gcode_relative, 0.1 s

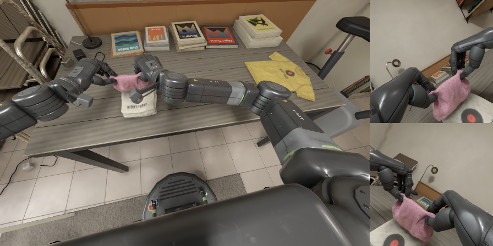R 568 65 909, 53 37 -76, 75 22 63, 4, tips 16 34 125, 23 53 126, 3 54 126, -13 48 122, -27 49 109. L 570 164 910, 51 -40 -76, -74 25 -63, 2, tips 15 -35 125, 19 -53 126, 4 -50 126, -13 -47 121, -28 -49 110. Base. Head -12 52. Camera 146 -14 1249, 46 -13 -88, -20 -98 4

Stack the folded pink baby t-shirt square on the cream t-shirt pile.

T1 G91 G1 X-8.3 Y0.0 Z-7.6 A-0.1 B0.5 C0.0 S0.0
T2 G91 G1 X-8.2 Y-0.1 Z-7.4 A0.0 B0.4 C0.0 S0.0
